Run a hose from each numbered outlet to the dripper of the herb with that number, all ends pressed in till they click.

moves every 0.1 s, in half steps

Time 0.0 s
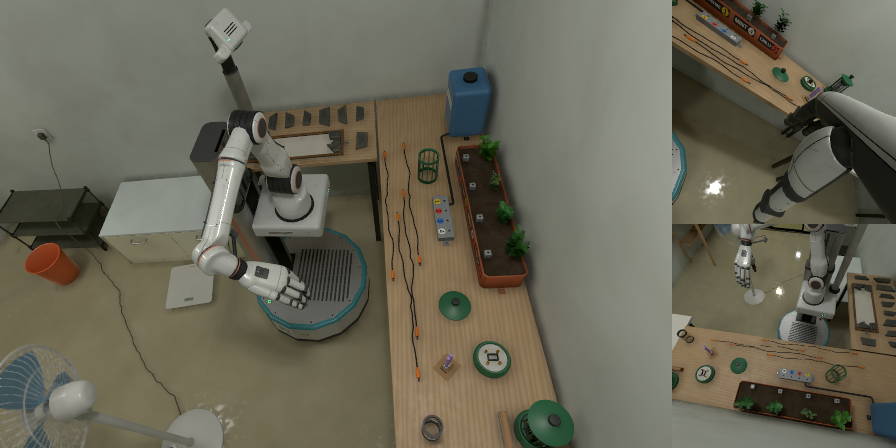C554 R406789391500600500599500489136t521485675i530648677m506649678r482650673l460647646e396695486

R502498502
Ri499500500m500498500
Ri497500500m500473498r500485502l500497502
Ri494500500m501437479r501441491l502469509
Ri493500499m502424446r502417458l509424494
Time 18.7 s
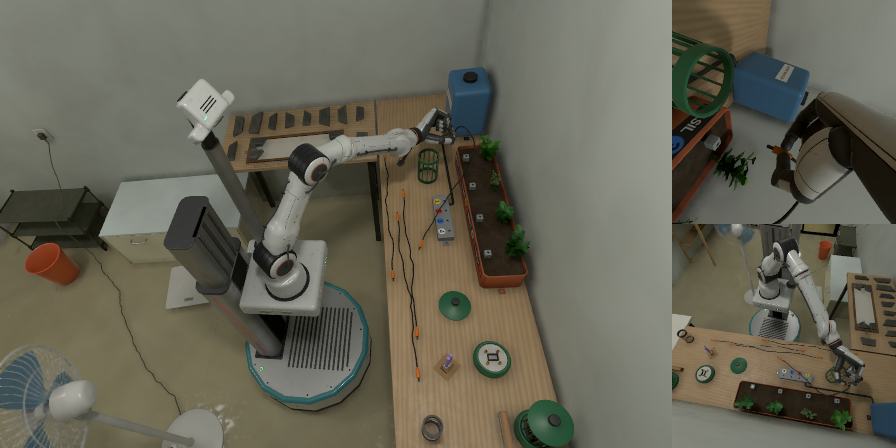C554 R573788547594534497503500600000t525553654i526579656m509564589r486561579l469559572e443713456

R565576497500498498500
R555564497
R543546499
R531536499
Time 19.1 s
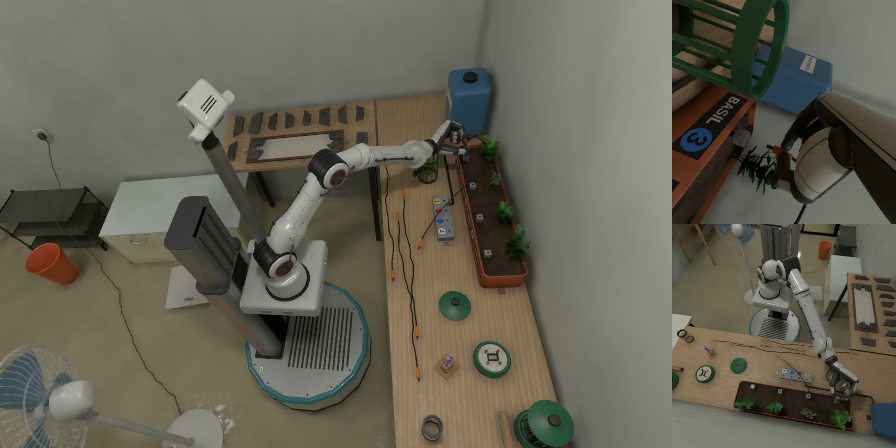C554 R587803547594534497503501600000t525553654i526579656m509564589r486561579l469559572e455725461

R514518500
hold
hold
R498496500
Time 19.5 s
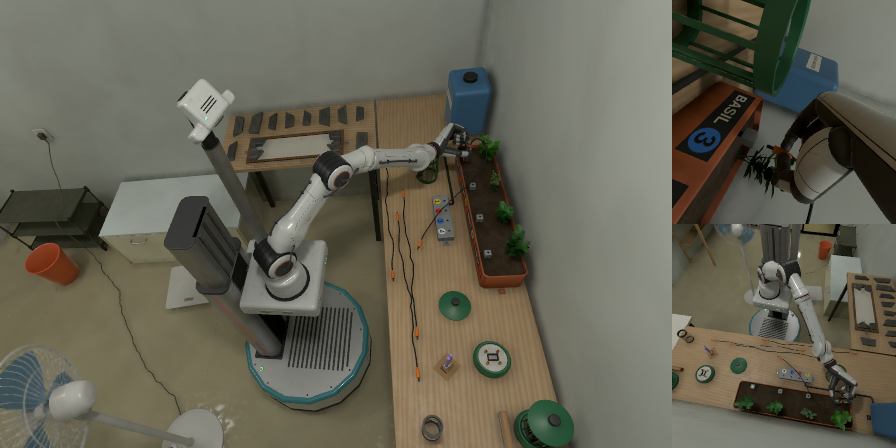C554 R589806547594534498502500600000t525553654i526579656m509564589r486561579l469559572e457727462

hold
hold
hold
R494508497502500498500
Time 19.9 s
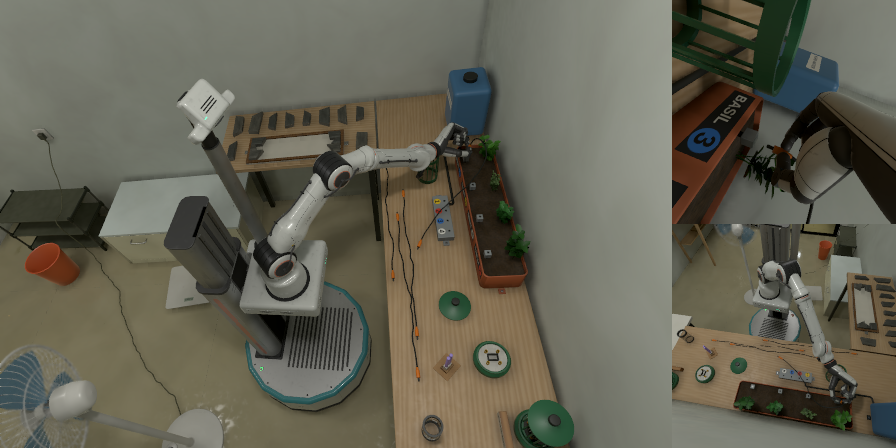C554 R589806547594534498502500600000t525553654i526579656m509564589r486561579l469559572e457727462

R494518497
R494522497502500498500
R496514499
R498512500
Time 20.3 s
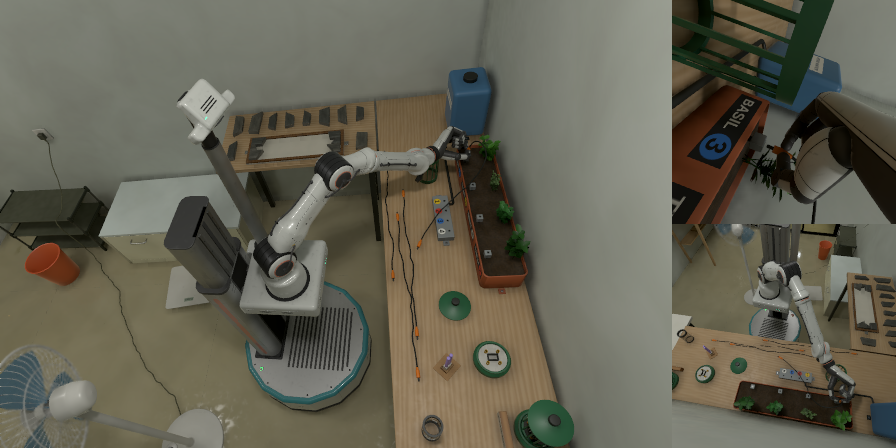C554 R588810547594533499502498600000t525553654i526579656m509564589r486561579l469559572e458729462

R498508498
R494504497
R492502497
R492504499
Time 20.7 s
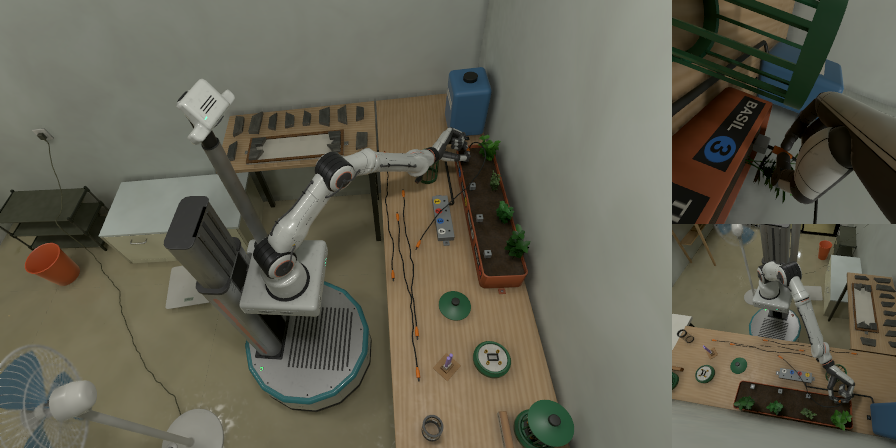C554 R588811547595533499502498600000t525553654i526579656m509564589r486561579l469559572e458730463

R490504498
R488506498
R488506498
hold
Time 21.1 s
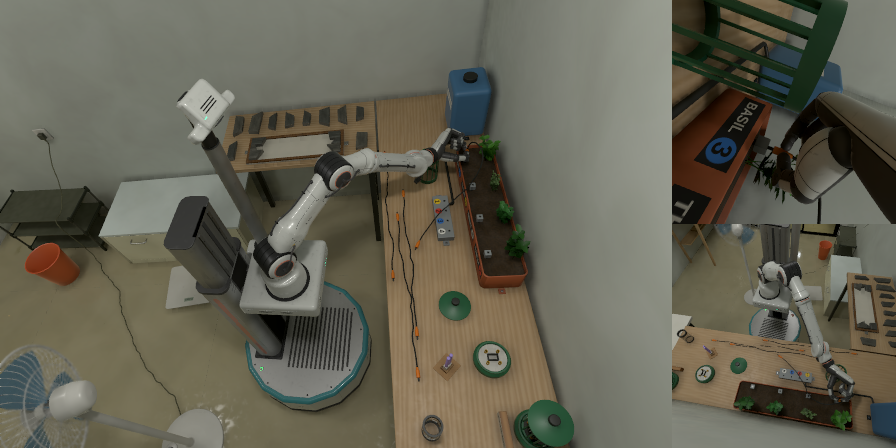C554 R587811547595532499502498600000t524554654i526579656m509564589r486561579l469559572e457729463

hold
hold
hold
R492510497
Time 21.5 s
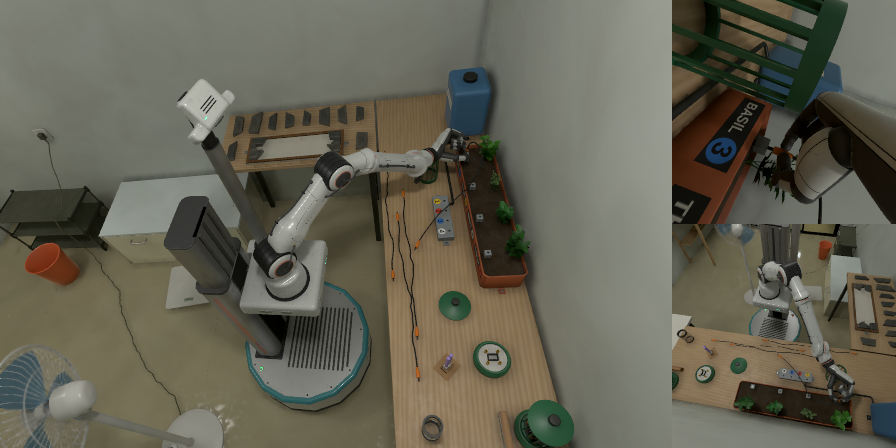C554 R587811547595532499502498600000t524554654i526579656m509564589r486561579l469559572e457729463

R494514497
R494518497
R495522495
R495520495
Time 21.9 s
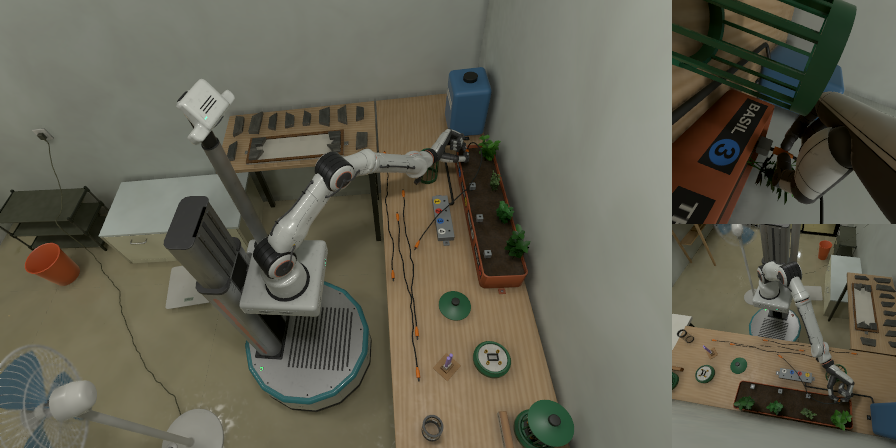C554 R587812547595532499502498600000t523554654i526579656m509564589r486561579l469559572e458730463

R495522495
R495526495
R495528493
R495532493
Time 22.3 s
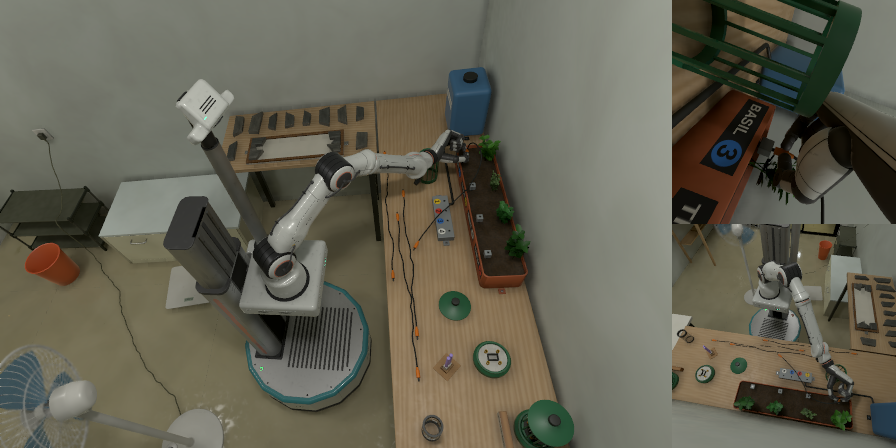C554 R587813547595532499502498600000t522554654i526579656m509564589r486561579l469559572e458730463

R495534491
hold
hold
hold
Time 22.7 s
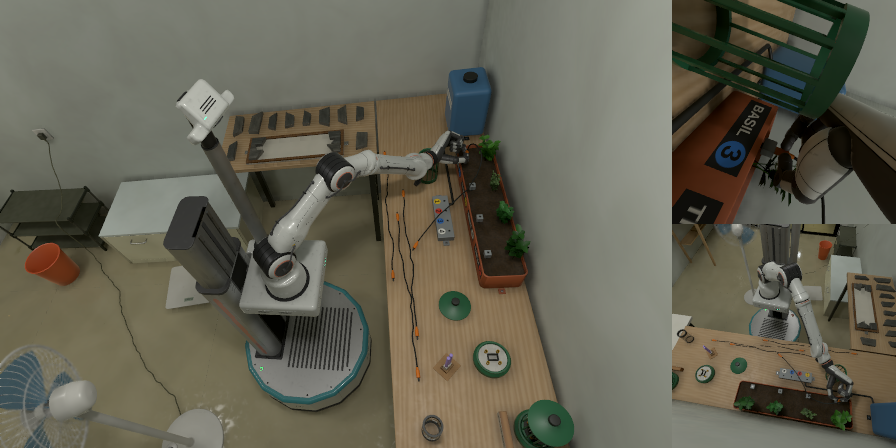C554 R587814547595532499502498600000t522554654i526579656m509564589r486561579l469559572e458731463

hold
hold
R497518495
R496512497
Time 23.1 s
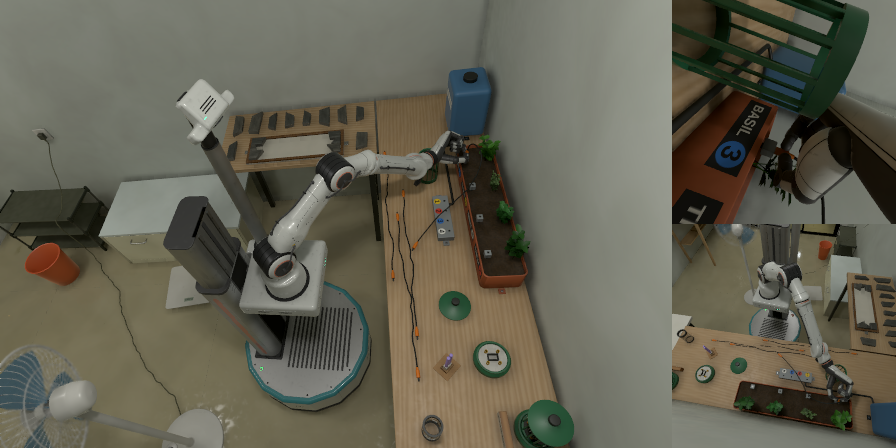C554 R587814547595532499502498600000t522554654i526579656m509564589r486561579l469559572e458731463

R498506498
R498504500
hold
hold
R498500498
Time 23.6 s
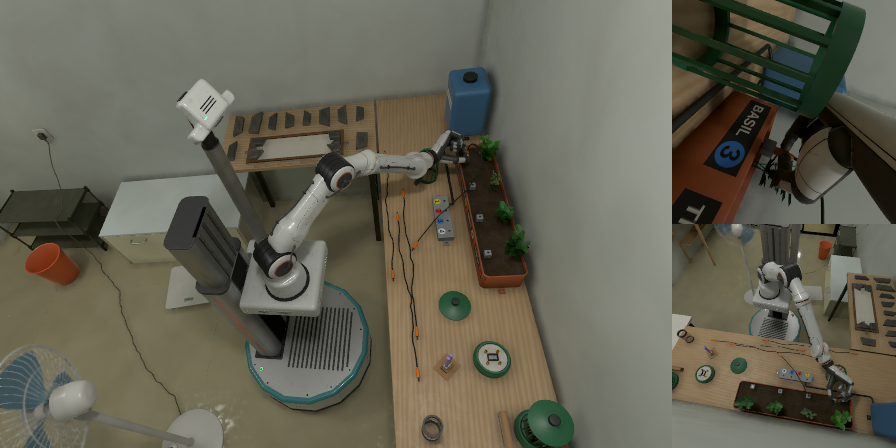C554 R587814547595533499502498600000t522554654i526579656m509564589r486561579l469559572e458731463

R498496498
R498494498
hold
R496492499500500500500
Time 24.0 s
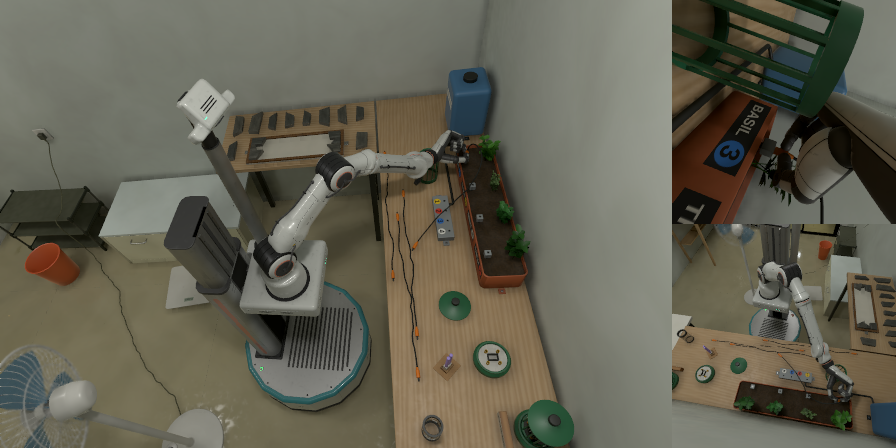C554 R587814547594533499502499600000t523554654i526579656m509564589r486561579l469559572e458730463

hold
hold
R498496498
hold
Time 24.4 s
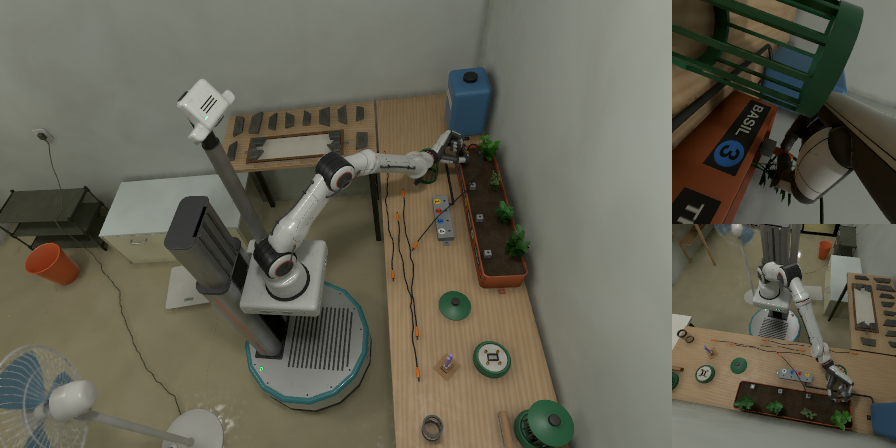C554 R587814547594533499502499600000t523554654i526579656m509564589r486561579l469559572e458730463

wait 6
Rt503517491i504483490
Rt501505498i501495498
Rt500499500i500501500
Rt500499500
Rt500498500i500502500
Rt500498500i500502500
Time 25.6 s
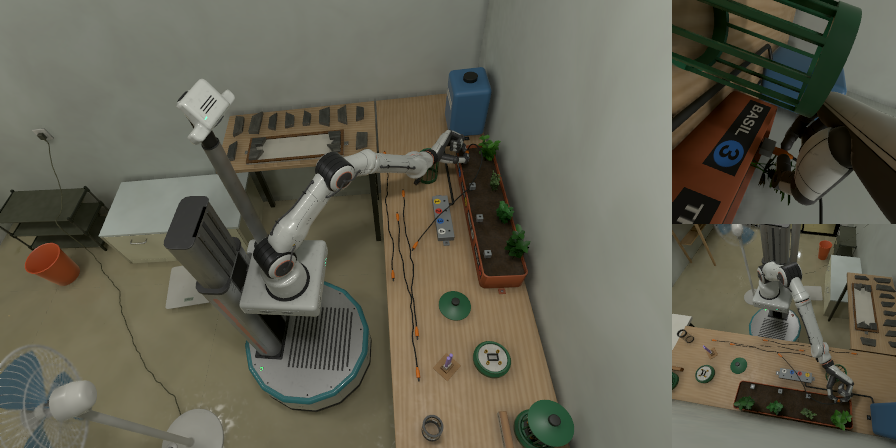C554 R587814547594533499502499600000t523551655i526581657m509564589r486561579l469559572e458730463

Rt500494500i499507500m500499503r500499502l500499502
Rt501492500i499508500m500499508r501498506l500497504
Rt501495500i499505500m500499508r500498505l500497508
Rt501499500m500500509r500498509l501499505
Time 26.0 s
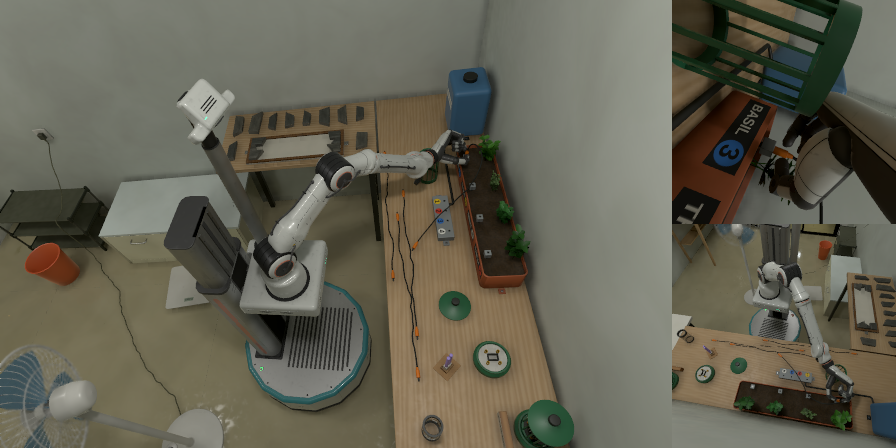C554 R587814547594533499502499600010t524544655i525589657m509563596r487559584l469556577e458730463

R492496499m500499508l501500502
R474490500m500498505r500499506l501500502
R449480499m500500503
R427474500m500501502r499500503l500500502
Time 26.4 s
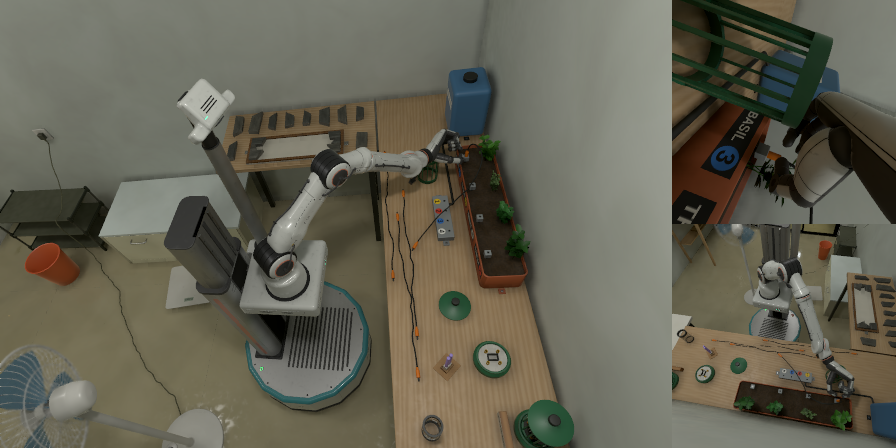C554 R579811547594533499502498600008t524545655i525589657m509561604r486557592l470556581e455726463

R411472499502496500500l500500503
R399472497506486501500
R392470492512476500500
R394468482518470503500l501499501
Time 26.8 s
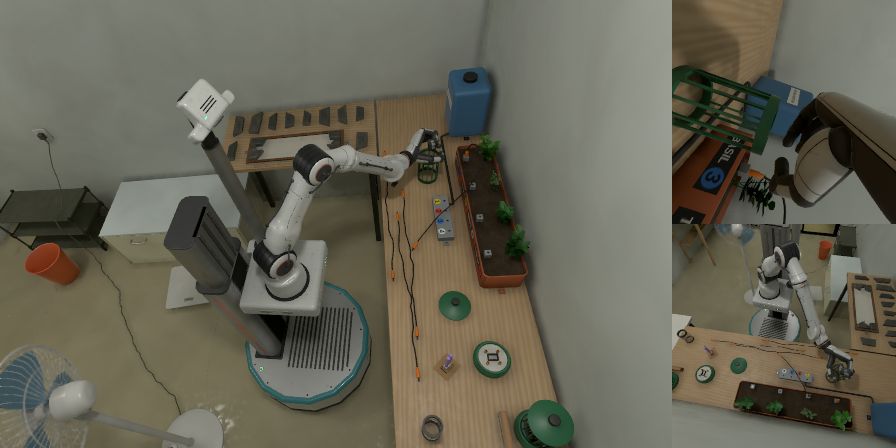C554 R557805548594532514488491599009t524545655i525589657m509562605r485557594l469556584e444714457

R400470467521466510500
R425474440520468516500
R447480418521468520500
R470486405518470523500
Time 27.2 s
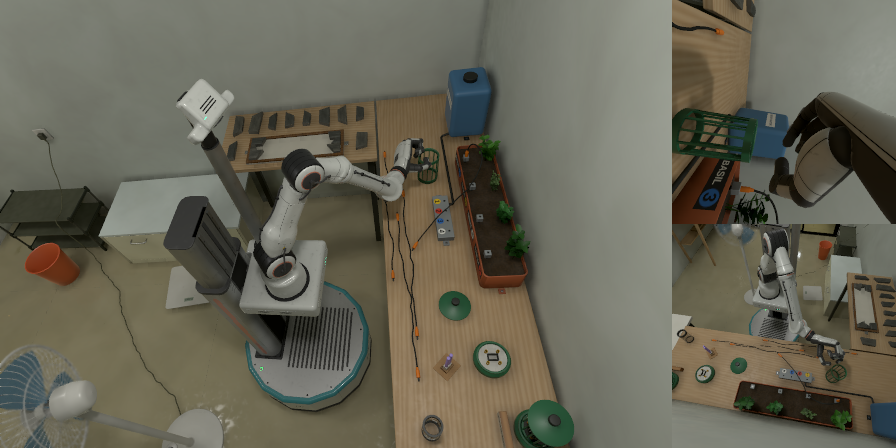C554 R542800537585536538469476592009t524545655i525589657m509562605r485557594l470555584e439705444

R486494404514472527500
R492502405509470530500
R494508406505466531500
R494514406496464534500
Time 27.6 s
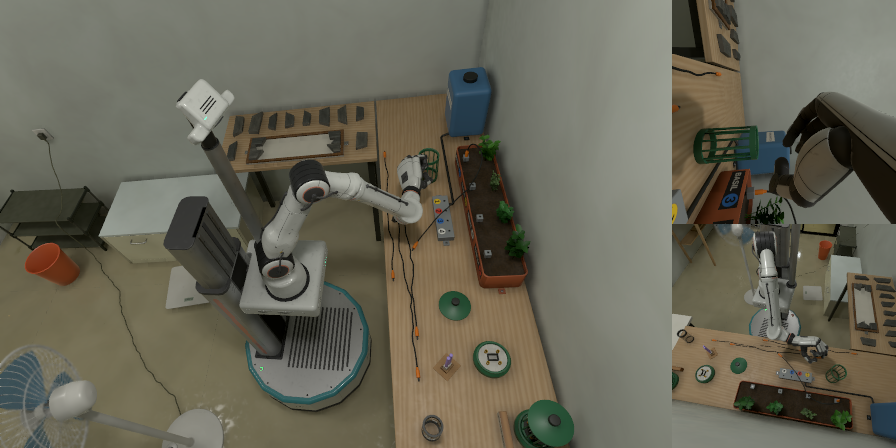C554 R538800519565548559456461581009t524545655i525589657m509562605r485557594l470555584e444705433

R496520408486462534500
R495524414478460533500
R495526420471460529500
R495526424463462526500
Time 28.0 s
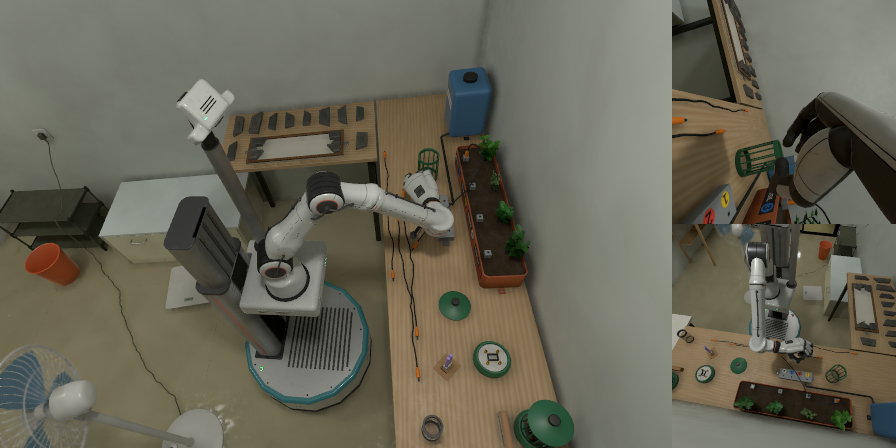C554 R534806501532568565442459571009t524545655i525589657m509562605r485557594l470555584e454711426

R494524428457464523500
R495526436454470520500
R496530440450472518500
R495536446449474516500
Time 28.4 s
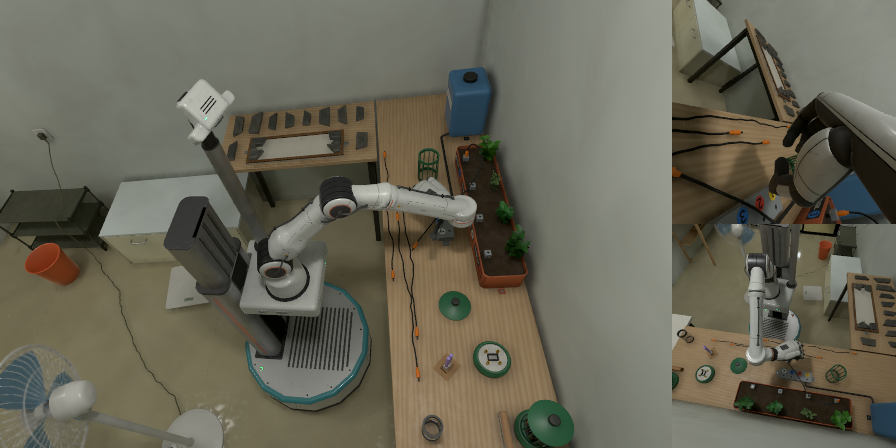C554 R532815484504592540429474566009t524545655i525589657m509562605r485557594l470555584e462718427

R494542450447476515500
R493548456447480513500
R494552462447482511500
R495552469452484510500
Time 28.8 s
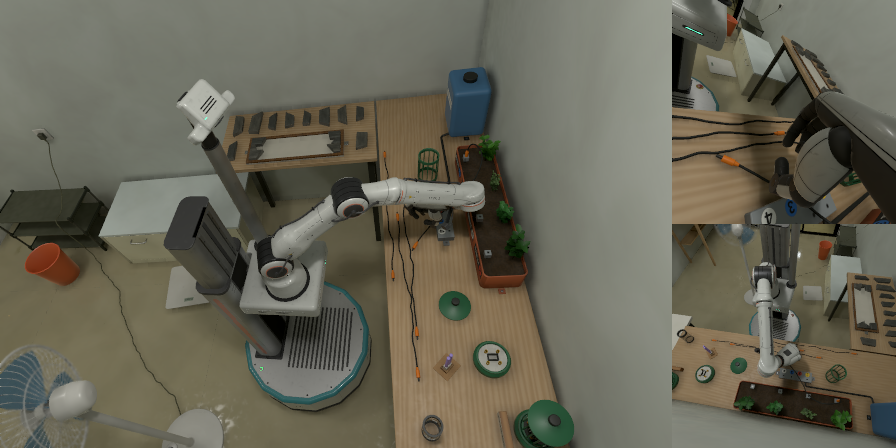C554 R530824474491599507422489562009t524545655i525589657m509562605r485557594l470555584e469728434

R496548475458486507500
R495538481469490505500
R496526487479494503500
R497514491488498500500
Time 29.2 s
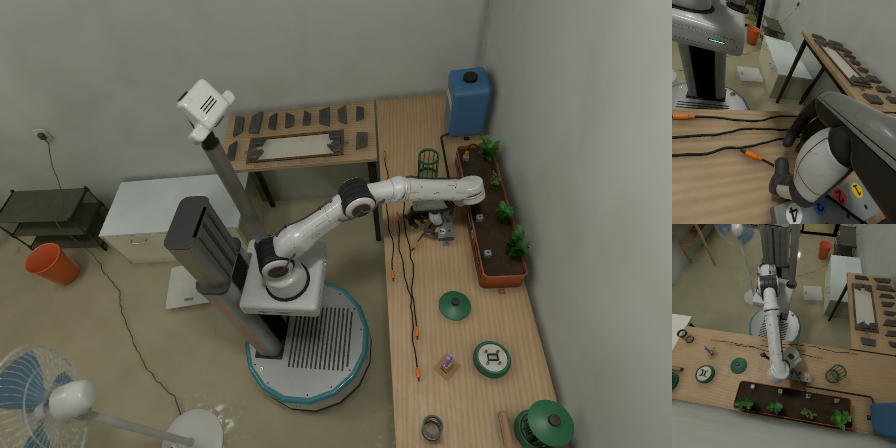C554 R529833469486598483418499557009t524545655i525589657m509562605r485557594l470555584e474737440

hold
hold
hold
R483520479500498500500
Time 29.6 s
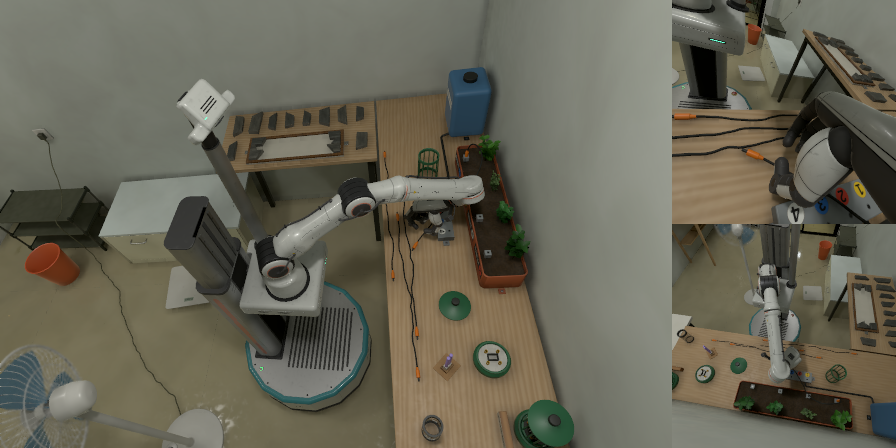C554 R529834468487597481418500557009t524545655i525589657m509562605r485557594l470555584e474737440

R470540460
R469548458502498500500
R475542469
R485534483500498500500
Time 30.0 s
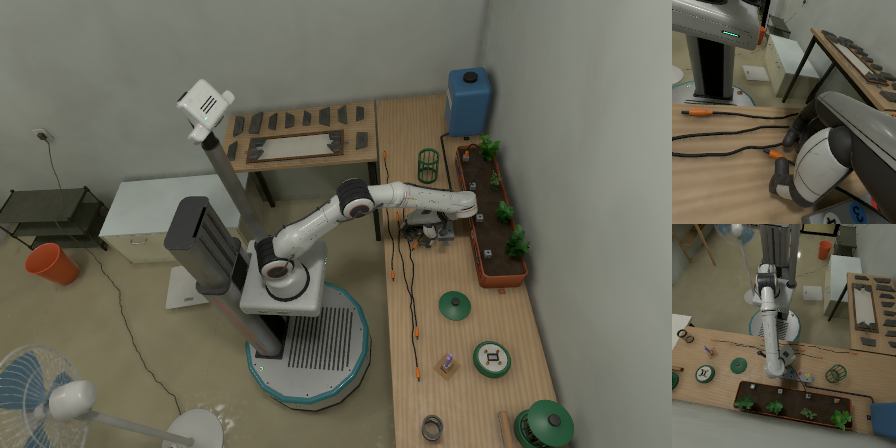C554 R523845460487597481417499555009t524545655i525589657m509562605r485557594l470555584e473734437

R495522493
R507510493500496500500
R517500487500494500500
R521498485500492500500
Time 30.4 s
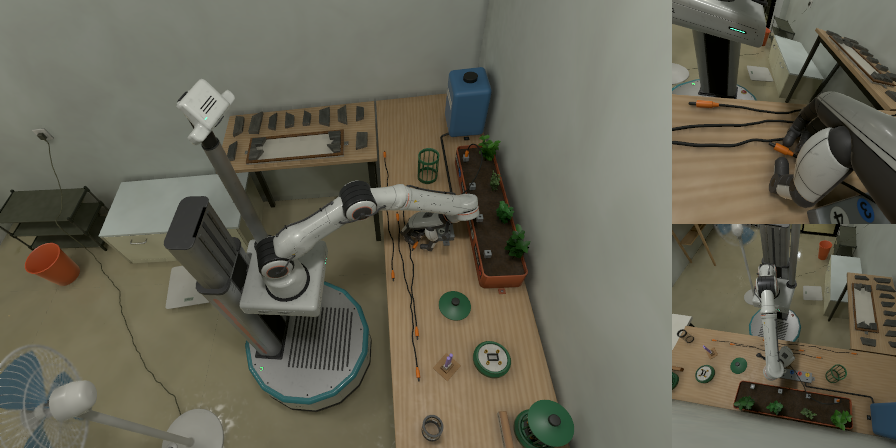C554 R525847459487597480415499552009t524545655i525589657m509562605r485557594l470555584e475737437

R521498483500492498500
R519500483500492498500
R517500485500494500500
R509506493500496500500
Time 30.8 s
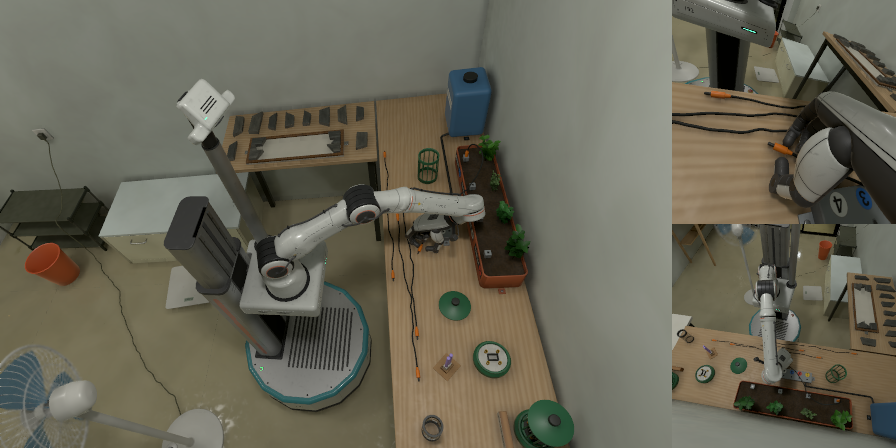C554 R530847456488597480412499548009t524545655i525589657m509562605r485557594l470555584e477741437

R498512500
R494508501
hold
hold
R496500499
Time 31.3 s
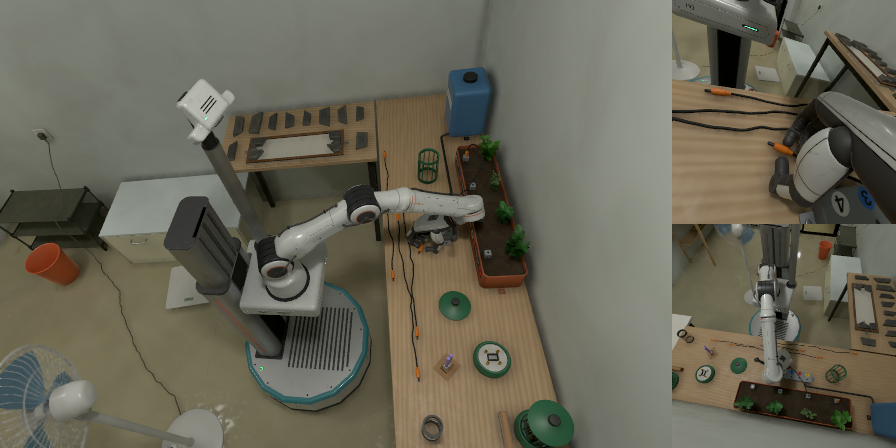C554 R529848456489597480412499548008t524545654i525588656m509562605r485557594l470555584e477742437

R496498499t500502501i500498501
Rt500504500i500495500
R498498498t500504500
R498498498t500504500i501495500
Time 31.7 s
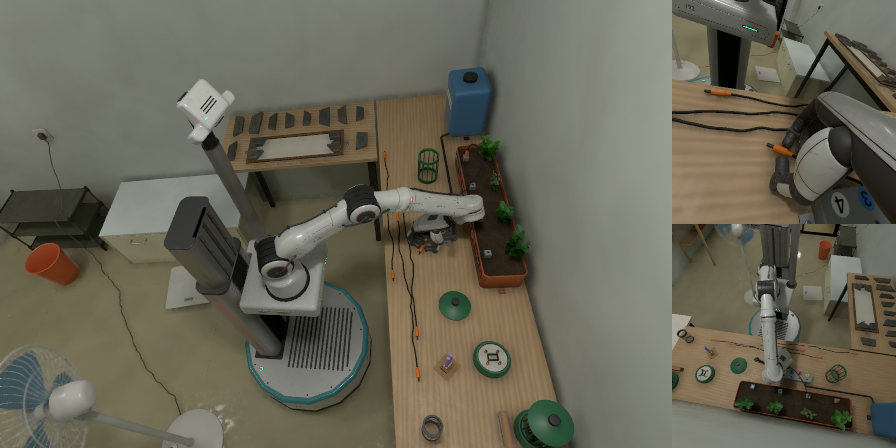C554 R529848456488597480412499548003t524548654i525584657m509562605r485557594l470555584e477742437

Ri501495500
Rt500503500i501495500
Rt500503500i500499500
Rt501507496i501492495m500500499r500500498l500501499
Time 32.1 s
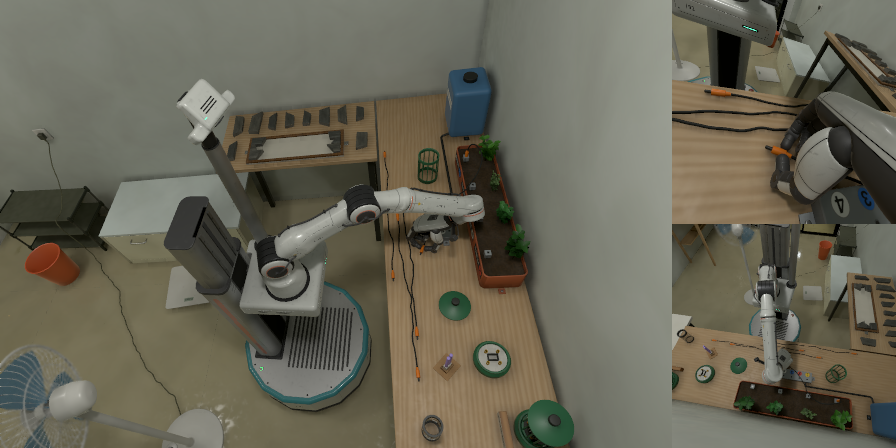C554 R529848456488597480412499548000t524551655i526581657m509562605r485557594l470555584e477742437

Rt502517491i503483490m500499495r500500496l501501496
Rt503523486i505476484r500500496
R498496500i505478486m500500495r500500496l501501496
R498490500t503524487i505477486m500500495r500500496l501501497
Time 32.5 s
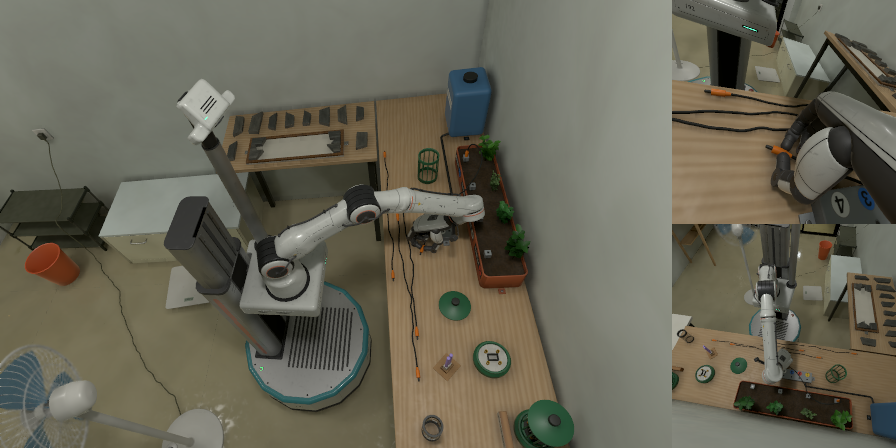C554 R529848456488597480412499548000t525553653i526578655m509561600r486557590l470556581e477742437

R498480498r500501496l501501497
R498472498m500500496r500501496l500501497
R498468498m500500496r500501496l500501497
R498478498
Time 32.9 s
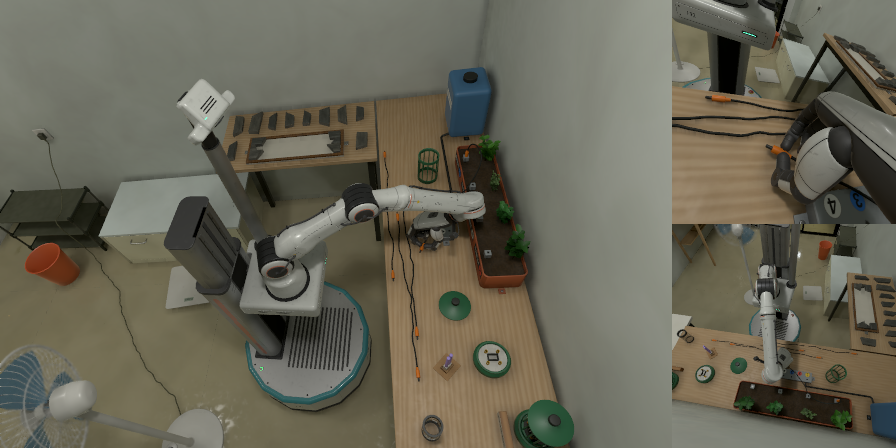C554 R529843456489597480412499547000t525553654i526578656m510562594r486558585l470558576e476739437

Rm500501496r500501496l500501497
hold
hold
Rm500501498r499502498l500500499
hold
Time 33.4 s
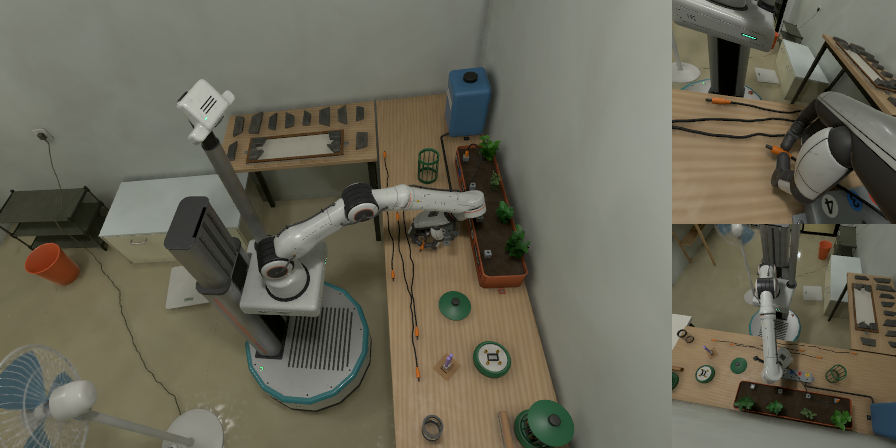C554 R529842456488597480412499548000t525553654i526578656m510563589r486560580l469559573e476739437

hold
R498480500509504497500
R500462502519508493500
R502446500530512491500
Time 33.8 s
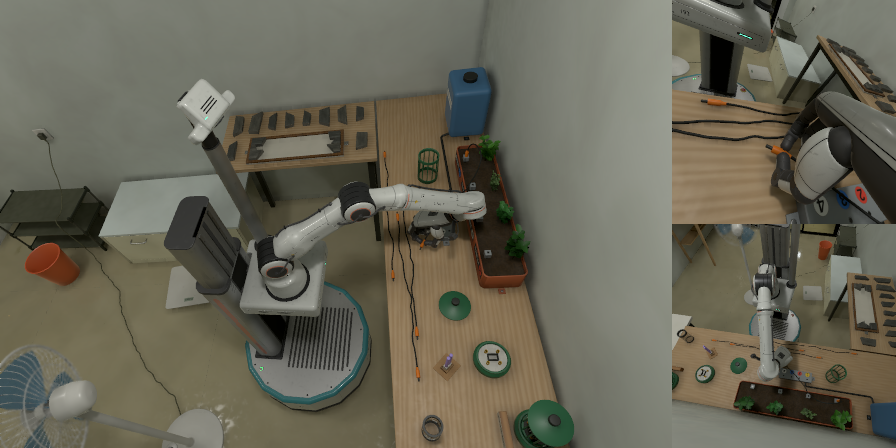C554 R530838457490599487413498550000t525553654i526578656m510564589r485560580l469559572e474735434

R502440502538516490500
R504436503545520485500
R502432502547524484500
R499432504548526482500
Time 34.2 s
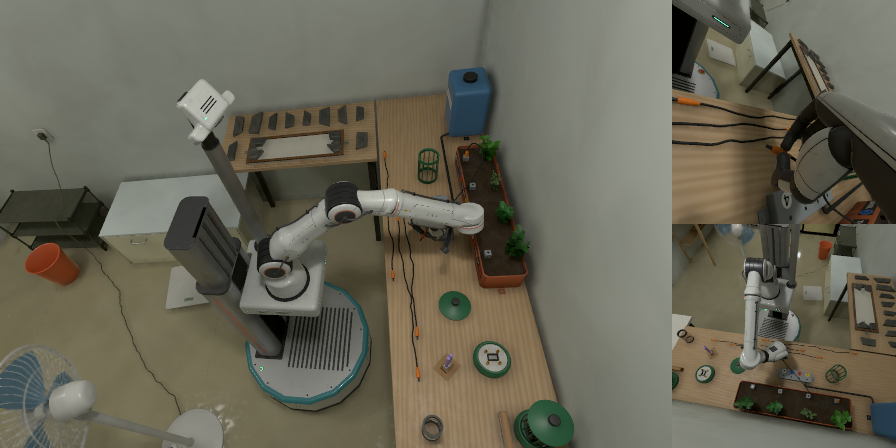C554 R531823460504597522422489562000t525553654i526578656m510564589r485560580l469559572e466722425

R499436506548526480500
R496438510545528477500
R496440511543528475500
R493440517539528472500
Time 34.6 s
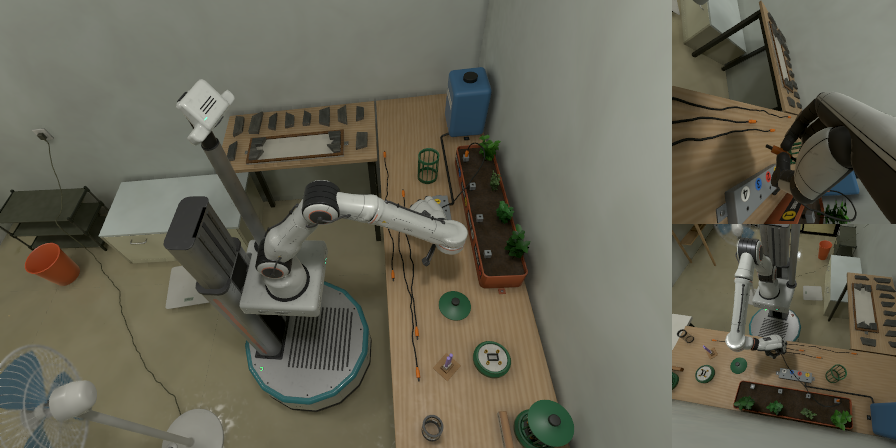C554 R532811463525585546432481571000t525553654i526578656m510564589r485560580l469559572e452709417

R492442523536532470500
R488442534532532467500
R486452544530532467500
R489492555523532470500
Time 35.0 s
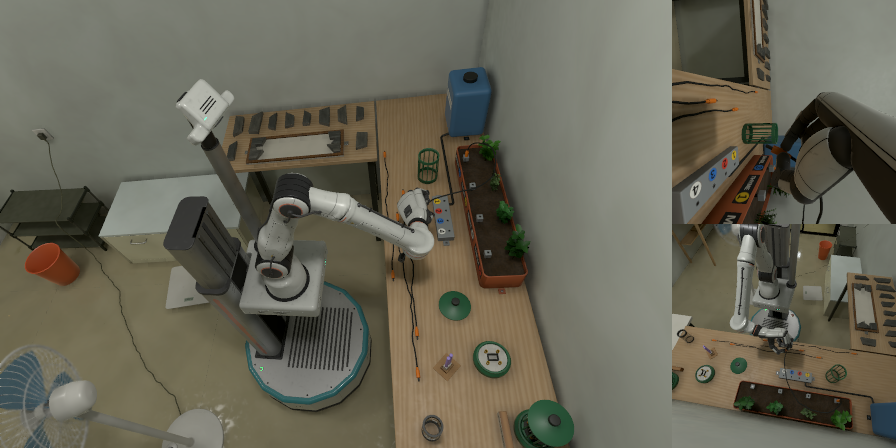C554 R532798471556562554446478581000t525553654i526578656m510564589r485560580l469559572e435699417

R493536562517534474500
R511566553506534479500
R532580536495534481500
R557578524487534480500
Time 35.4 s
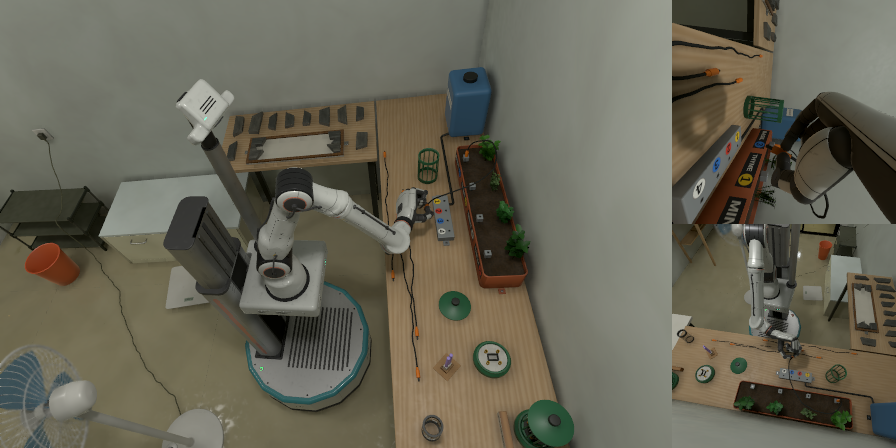C554 R539812482581547536468484593000t525553654i526578656m510564589r485560580l469559572e435700422

R577564515481532479500
R581546512481526481500
R573528511484518485500
R559514508491510490500
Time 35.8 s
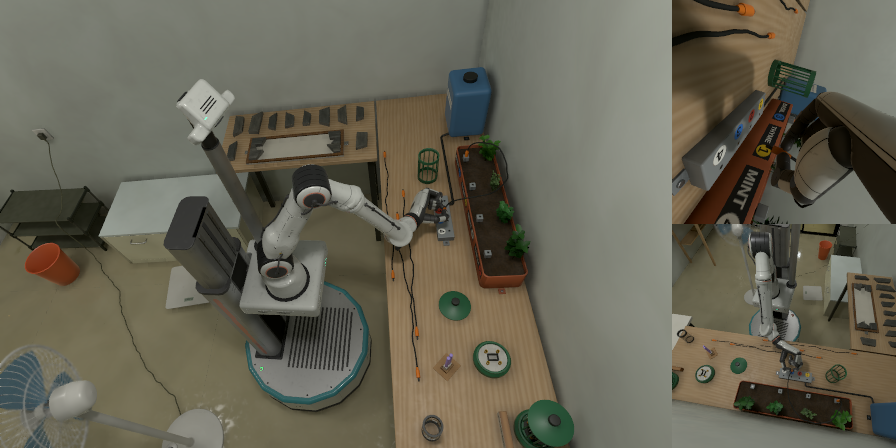C554 R556820483591540515484499599000t525553654i526578656m510564589r485560580l469559572e445705428

R542508505
R522502502500500498500
hold
hold
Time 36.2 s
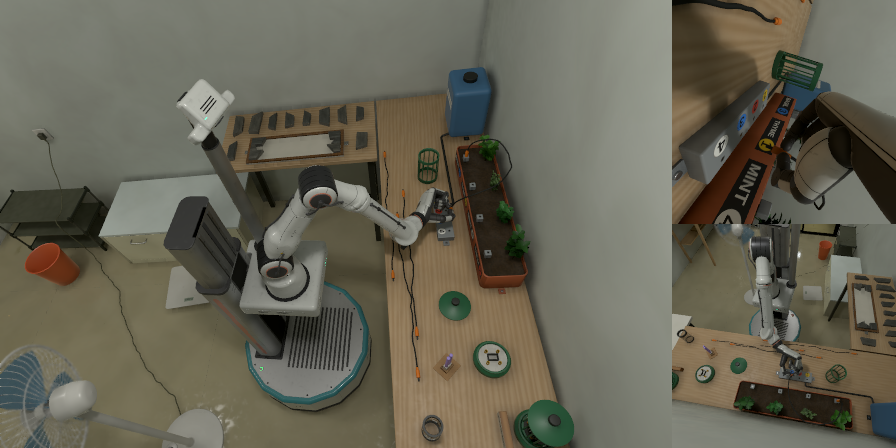C554 R561821483591539514485500599000t525553654i526578656m510564589r485560580l469559572e449708429

hold
hold
hold
hold
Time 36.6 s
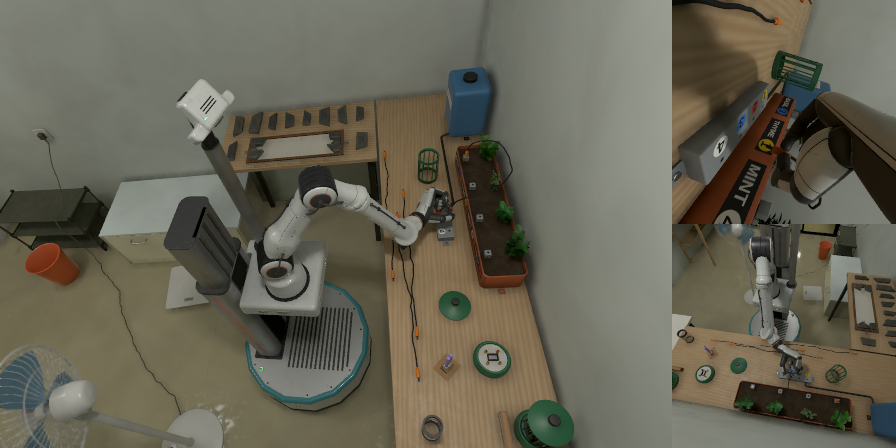C554 R561821483591539514485500599000t525553654i526578656m510564589r485560580l469559572e449708430

hold
hold
hold
hold
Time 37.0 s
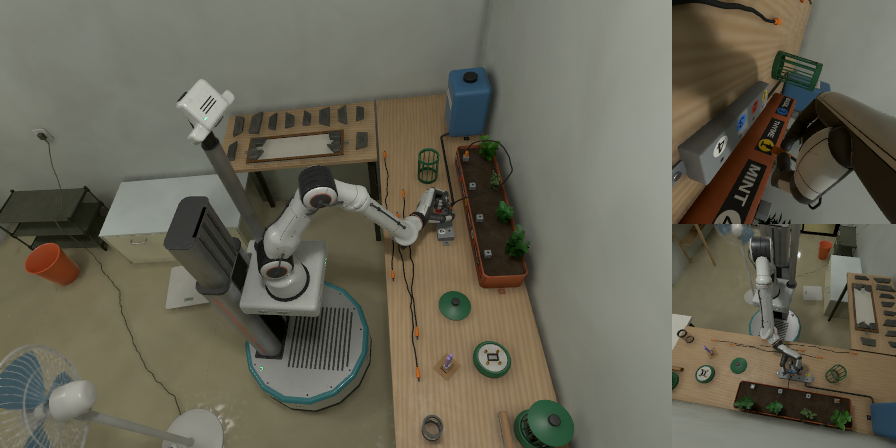C554 R561821483591539514485500599000t525553654i526578656m510564589r485560580l469559572e449708430

hold
hold
hold
hold
R498518500498500498500
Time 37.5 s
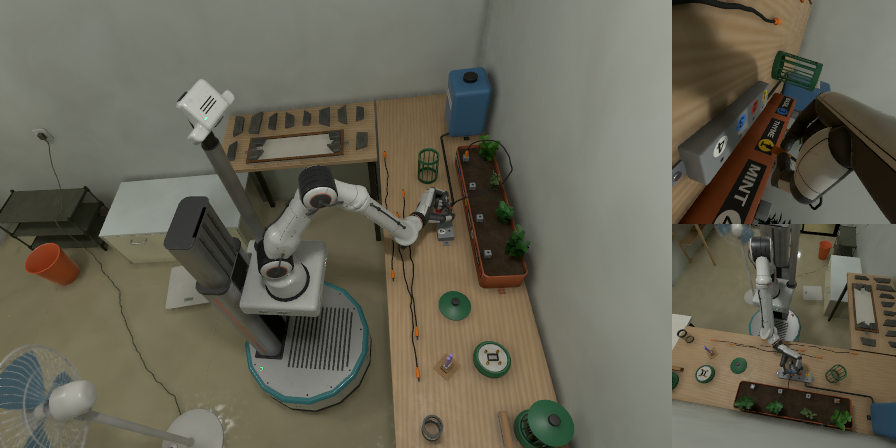C554 R561821483591538514485500599000t525553654i526578656m510564589r485560580l469559572e449708430

R498538502
R498544502501500496500
R496536499
R496528499
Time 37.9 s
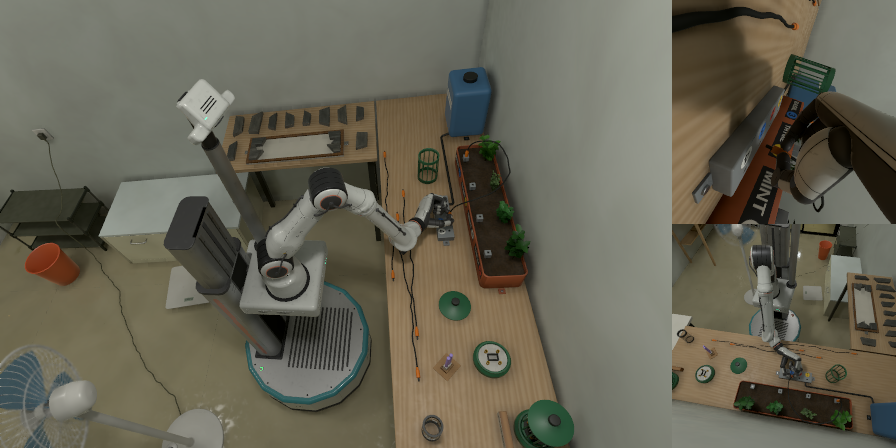C554 R561831484592537514485500599000t525553654i526578656m510564589r485560580l469559572e455713431

R498516498
R498510500
R496506497
R494504497
